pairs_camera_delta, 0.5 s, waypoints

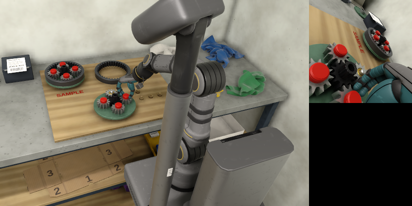R -120 -35 1196, -9 77 63, -87 -37 32, 27, tips 12 19 105, 20 59 105, 5 59 105. Base. Camera 814, 10 -77 -63

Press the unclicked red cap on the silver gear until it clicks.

position x=+0 y=-2 z=-1 grip=-18 thumb thumb_x=+1 thumb_y=+5 thumb_z=-1 index index_x=+0 index_y=-3 index_z=+0 middle middle_x=+0 middle_y=-4 middle_z=+0 | base forward=+0 left=+0 turn_left=+0.0
